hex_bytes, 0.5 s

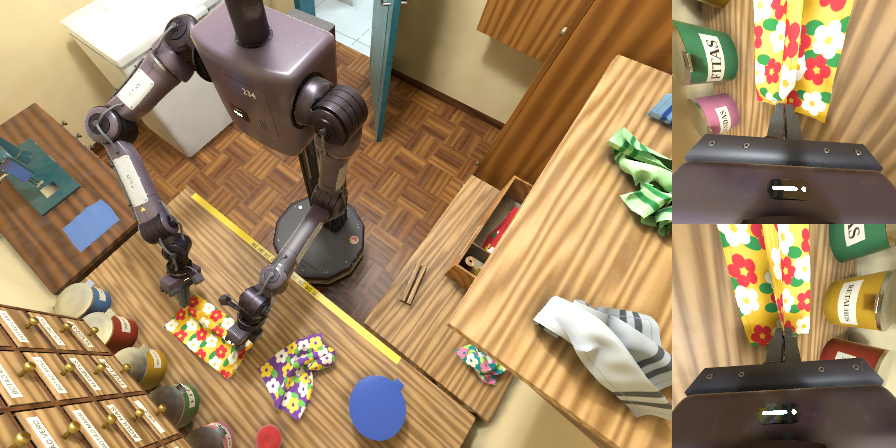R -515 986 185, -16 79 -59, -45 -59 -66, 2. L -322 988 59, -38 80 -46, 44 59 67, 2. Base. Camera 1879, -3 91 41, 100 4 0

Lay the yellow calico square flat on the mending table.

8047877F87D9802801F4A7FF8787F481B7F3804F8C800800800
